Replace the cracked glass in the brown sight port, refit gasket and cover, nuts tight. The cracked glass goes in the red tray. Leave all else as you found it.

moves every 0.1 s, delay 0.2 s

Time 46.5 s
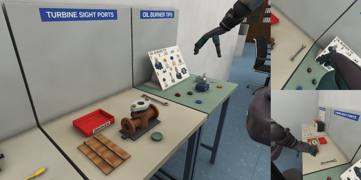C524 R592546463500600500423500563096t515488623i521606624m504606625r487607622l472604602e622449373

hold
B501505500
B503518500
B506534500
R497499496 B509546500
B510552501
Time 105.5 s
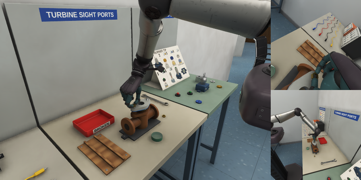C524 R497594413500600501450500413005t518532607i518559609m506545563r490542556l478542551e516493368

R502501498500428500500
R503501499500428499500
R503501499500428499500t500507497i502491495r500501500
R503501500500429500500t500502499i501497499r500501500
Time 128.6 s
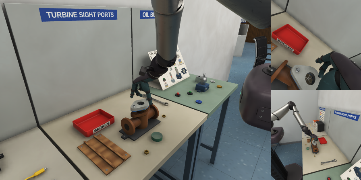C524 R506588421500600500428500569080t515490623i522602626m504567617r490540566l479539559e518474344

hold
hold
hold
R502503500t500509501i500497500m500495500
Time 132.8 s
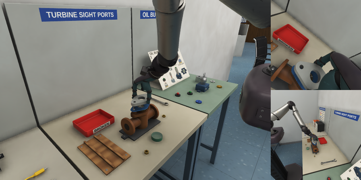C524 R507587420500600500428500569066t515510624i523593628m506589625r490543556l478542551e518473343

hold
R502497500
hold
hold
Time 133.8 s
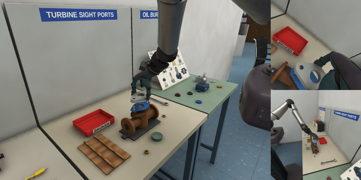C524 R504582419500600500428500569066t514510624i523592628m506589625r490543556l478542551e522467341

R452509471
R451514470e497510484
R451517470500501500500
R452521470
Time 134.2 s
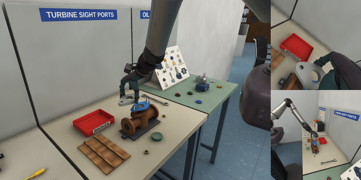C524 R491584411500600500428500569066t514510624i523592628m506589625r490543556l478542551e522466336

R453524471t503531494i499494500
R456528472
R458532474
R463538476
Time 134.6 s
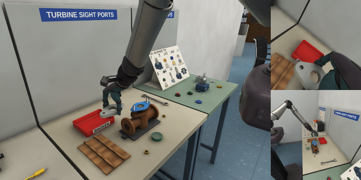C524 R474592400501600500428501570066t514510624i523592628m506589625r490543556l478542551e520471333

R468543480
R477543485
R486540491
R495531496
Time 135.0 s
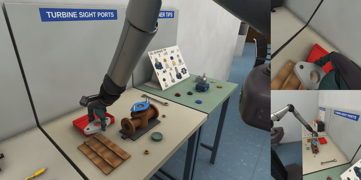C524 R458607391501600500428501570066t515509624i523593628m506589625r490543556l478542551e514487333

R499522499
R501514500
R501510500t500524497i500495501m500485499
R502506500t500508500i500499501m500495500
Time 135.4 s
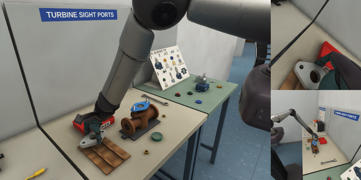C524 R456619389500600500428501570066t515509624i523593628m506589625r490543556l478542551e513497331

R501502500t500499500i500502500m500501500
Rt500497500m500503500
Rt500496500m500505500
Rt500486499i500506498m500507499r500498503l500498504
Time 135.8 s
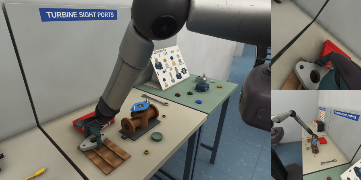C524 R456621389500600500428500570069t515508625i523593628m506590626r490543556l478542551e512500331

Rt500490500i500509498m500503500r500498506l500499503
Rt500495500r500498506l501498505
Rt500501500i500502499r500500502
Ri500497500r500500502l500500502
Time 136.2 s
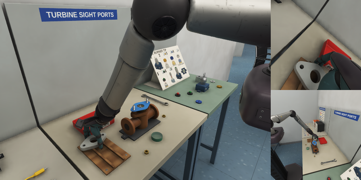C524 R456621389500600500428500570086t515496624i523599626m506597625r490541559l478540553e512500331

R502497500i500494500r500500502l500500502
R502494500
R501489500r500500502l500500502
R502483500r500500502l500500502
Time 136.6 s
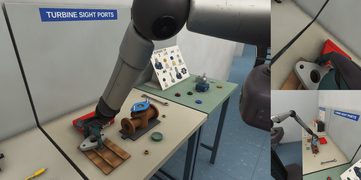C524 R456621389500600500428500570085t515497624i523598626m506596626r490541563l478540557e512500331

R505474503
R511466506
R522460513e508465499
R532458519e509466498
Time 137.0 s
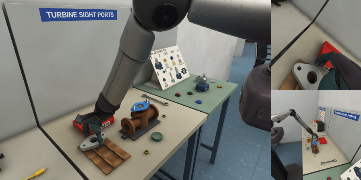C524 R456616389500600500428500569083t515497624i523596625m506596626r490541566l478539559e513494331

R541461525e509470498
R545465527e509473501
R549470530e507478504
R550473531e506481507
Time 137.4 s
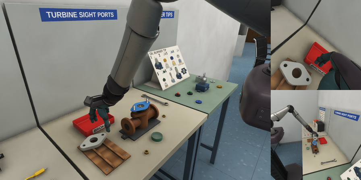C524 R465602395500600500428500569083t515497624i523596625m506596626r490541566l478539559e516482330

R551476532
R552479532
R553482532
R553487532500499500500e499498520
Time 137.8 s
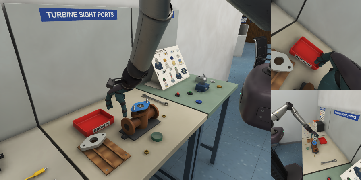C524 R482592406500600500428500570083t515497624i523596625m506596626r490541566l478539559e518476332

R548494529e496506520
R541503525e493514520
R527512516e492518516
R514518508e491522509
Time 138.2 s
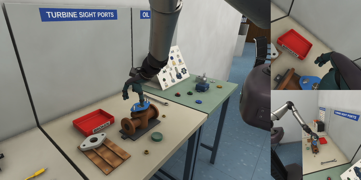C524 R501588418500600500427500569083t515497624i523596625m506596626r490541566l478539559e518475340

R505519502
R502517500
R501513500
R501509500t500506500i501495500m500496500
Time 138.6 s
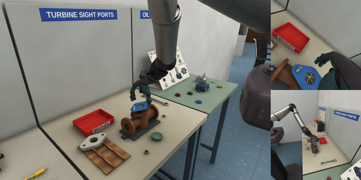C524 R506593421500600500427500569083t515497624i523596625m506596626r490541566l478539559e515481342

R501505500
R501503500t500505500i500496500m500496500
Rt500505500i500495500m500495500
R502500500t500505500i500495500
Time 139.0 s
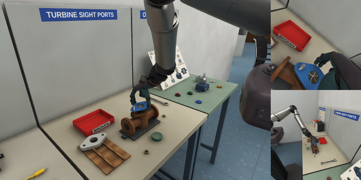C524 R506597421500600500427500569075t515502624i524592625m506593626r490541566l478539559e514484343

Rt500505500i500495500m501495500
Rt500501500i499500500m501500500
Rt499505500i499498500m500498499
Rt500511500i500495500m500495499r500500497l501500498
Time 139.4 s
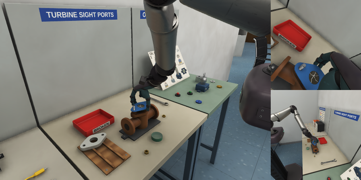C524 R506597421500600500428500569068t516506624i524588625m506589626r490541566l478539559e514485343

Rt500514500i500493500m500493499
Rr500500497l501500497
Rt500514499i499492500m500492499r500500497
Rl500500498
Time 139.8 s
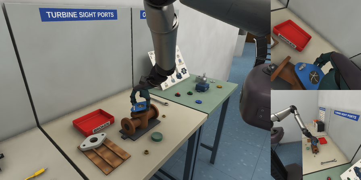C524 R506597421500600500428500569066t515507624i524588625m506589625r490541563l479539557e514485343

R501498500r500500497l500500498
R501496500
R501494500r499500497l500501498
R501492500500501500500
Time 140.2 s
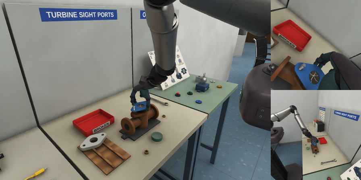C524 R506597421500600500428500569066t515507624i524588625m506588625r491540560l479539555e514485343

R501489500i500492500r500501498l500501498
R501486500
R501484500
R502483500t501514500r500501499l500501499e506486499
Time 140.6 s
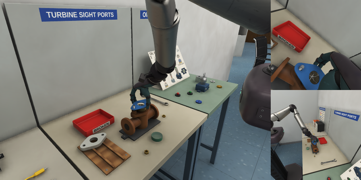C524 R506594421500600500428500570066t515507624i524588625m506588625r490541557l478541552e515482343

R502483501e506486498
R501483498e506486496
R494484489m499493500r499501499e508484490
R487488476e508484478
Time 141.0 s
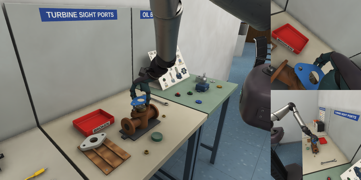C524 R506588421500600500428500569066t515507624i524587625m506588625r490542556l478542551e517477342

R478496461e508489466
R473504451e508496458
R470511445e507503455
R470516444e507508456
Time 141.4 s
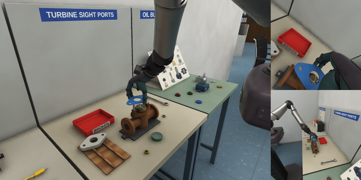C524 R501585412500600500428500570066t515507625i524587625m506588625r490543556l478542551e520471335

R471520446e506513458
R471525447e505519460
R472529449
R473534451
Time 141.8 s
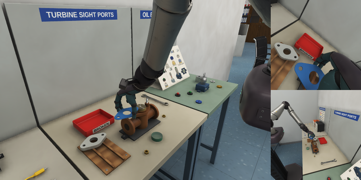C524 R490591393500600500428500570066t515507625i524587625m506588625r490543556l478542551e522473320

R476540456
R479545462
R485546472
R491544482
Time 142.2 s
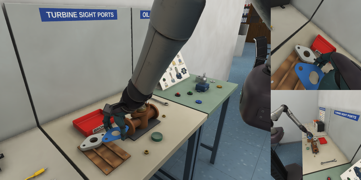C524 R479606374501600500428500570066t515507625i524587625m506588625r490543556l478542551e523487306

R497534492500500501500
R500525497
R501516499
R501511500t501511500i499494500m500495500
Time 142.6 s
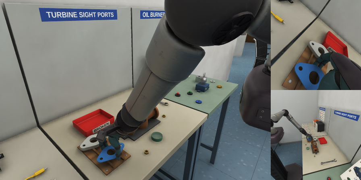C524 R477619370500600500428500570066t515507625i524587625m506588625r490543556l478542551e522498302

R501506501t500504500i500498500m500498500
Rt500499500i500501500m500501500
R501500500t500497500i500503500m500503500
Rt500495500i500505500m500505500
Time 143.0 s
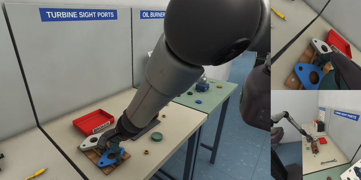C524 R476623370500600500428500570068t515505624i524588625m506589626r490543556l478542551e522504301

Rt500492500i500507500m500507500r500500503l501498502
Rt500494500r500499504l500499503
Rm501502500r500498507l501498506
Rr500500504
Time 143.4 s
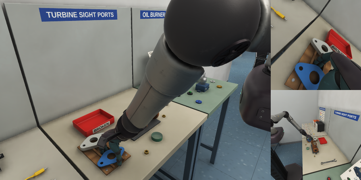C524 R476623369500600500428500569083t515498625i524595625m506596626r490542558l478540553e522504301

R502497501t500501500r500501503l500500503
R502494501r500500502l500500502e501497499
R501489500e501491500
R502483501t500504500i500495500m500496500r500498503l501500502e501485501
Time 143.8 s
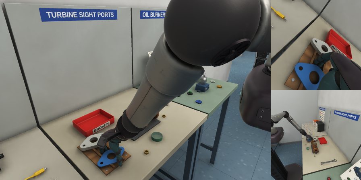C524 R476622370500600500428500570083t515498625i524596625m507596626r490542563l478539558e522503301

R504474505t500504500r500499502e501475503
R508466512t500504500i500495500m500496500e501467507
R514459523t500504500i500495500m500495500e499463516
R520456533t500504500m500495500e498459523
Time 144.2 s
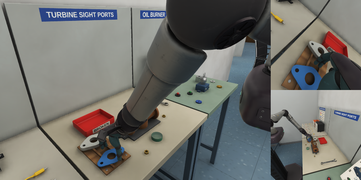C524 R477616370500600500428500569075t515502625i524591625m506592626r490540566l479539560e523499301

R525457541t500502500i499498500m500499499e497461529
R528460545t500507500i499496500m500497499r500500498l500500498e497465532
R529464548t500501500i500498500m500499500r501500500l500499500e496471536
R530467550t500506500i500497500m500496500r500500499l500500499e496473538
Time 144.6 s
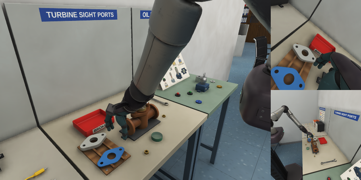C524 R483601382500600500428500569067t515505625i524587625m506588625r490540566l479539560e522485308

R531470551t499498500i500502500m500501500r500500501l500500501e497476541
R532473552500499500500i500502500m500501500e497481542
R532478553t500497500e496487544
R532485553e494495545
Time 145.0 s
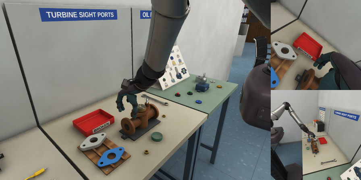C524 R493590400500600500428500569062t515509625i523586625m506586625r490540566l478539559e521475321

R529499548e491509542
R524513538e488521535
R515522523e488527523
R507524510e489527511
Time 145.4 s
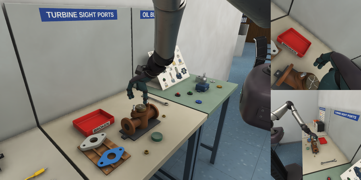C524 R504586417500600500427500569065t515507625i524587625m506587625r490540566l478539560e519473337

R502522502e492523504
R501519500e494519502
R501514500e496515502
R502509500t500504500i500495500m500495500e497511500
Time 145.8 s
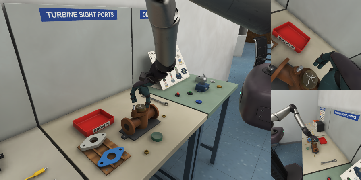C524 R506594421500600500427500569065t515507625i524587625m506587625r490540566l478539560e515482343

R502504500e498507499
R501503500t500504500i500495500m500495500
R501501500t500504500i500495500m500495500
Ri500495500m500495500
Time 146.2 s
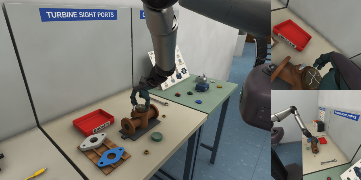C524 R506598421500600500427500569056t515510625i524582625m506582625r490540566l478539560e514486343

Rt500504500i500495500m500495500
Rt500504500i500495500m500495500
Rt500504500i500495500m500501500
Rt500501500i501500500m500499500
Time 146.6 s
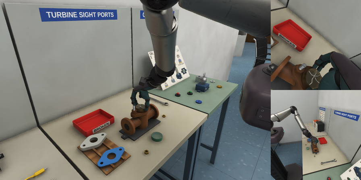C524 R506598421500600500427500569047t515514625i524576625m506576625r490540566l478539560e514487343

Rt500506499i500499499m500497499r500500499l501500499
Rt501511498i499496499m500494499r500500497l501500497
Rt501513498i499493499m500494499
Rr500500497l501500497
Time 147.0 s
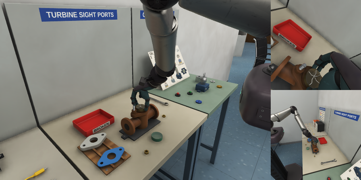C524 R506598421500600500427500569045t515515624i524576625m506576625r490540565l479539559e514487343

R502498500t500513498i499492499m500493498r500500497
R502496500r500500497l500500498
R502493500t501513498r500500497l500500498
R501490500
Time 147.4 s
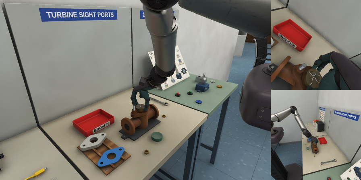C524 R506598421500600500427500569044t515516624i524575625m506575625r490540561l479539555e514486343

R501487500r500501497l500501498
R501482500
R502478501e507480498
R500476501r499501499l500501498e508478498
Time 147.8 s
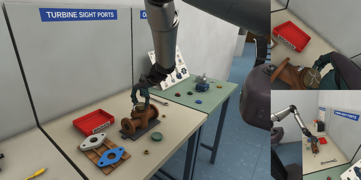C524 R506595421500600500427500569044t515516624i524574625m506575625r490540558l479540553e515484343

R489477502e509478498
R475480503e509479501
R460490504r500501499l500501499e505488503
R450500505e501497508
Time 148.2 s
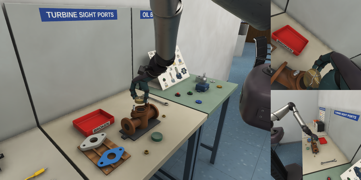C524 R504587422500600500428500569044t515516624i524574625m506575625r490541557l478541551e517476342

R446509506e498504513
R445514507e496510517
R446517506e495514521
R446519506e495516524
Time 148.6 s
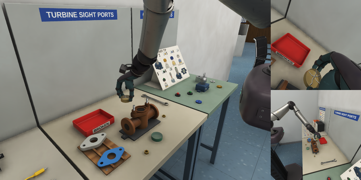C524 R486587424500600500427500569044t515516624i524574625m506575625r490542556l478542550e518474344

R447522505e495520529
R448524506e495524530
R450527506e491537520
R453529506
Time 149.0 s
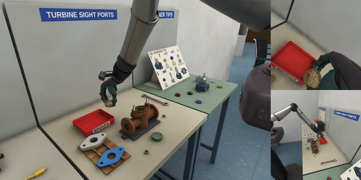C524 R467595425500600500427500569044t515516624i524574625m506575625r490542556l478542550e517479353

R461530504
R471529502
R483524501
R493518501
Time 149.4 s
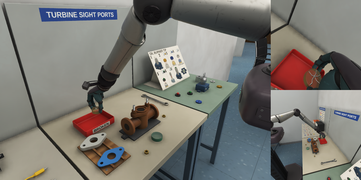C524 R451605427500600500427500569044t515516624i524574625m506575625r490542556l478542550e513494356

R498510500
hold
hold
hold
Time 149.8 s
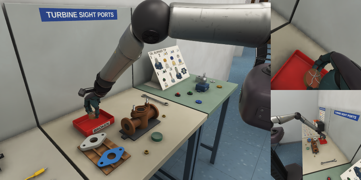C524 R447612428500600500427500569044t515516624i524574625m506575625r490542556l478542550e512505356

hold
hold
R503498500
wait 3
R502506501
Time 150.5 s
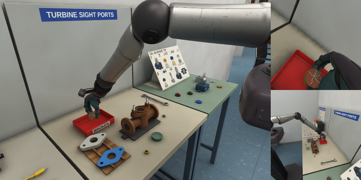C524 R447612428500600500427500569044t515516624i524574625m506575625r490542556l478542550e512505356

R502513500
R502520500
R501521500
R502519500
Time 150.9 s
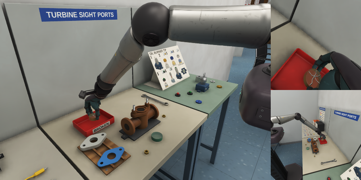C524 R447615428500600500427500569044t515516624i524574625m506575625r490542556l478542550e512507356

R502515500t501510499i499495499m500495499r500501500
R502509500t500503500i500498500m500498500r500501500
Rt500499500i500501500m500501500r500499500
R501501500t500497500i500503500m500503500r500499500
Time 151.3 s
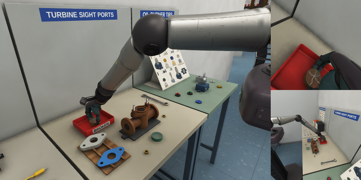C524 R447622428500600500427500569044t515515624i524575625m506575625r490543556l478542550e512513358

Rt500496500i500505500m500505500
Rt500494500i500508500m500508500r500499504l500498504
R502499500t500497500i500506500m500506500l500499503
Rr500499507l501498505
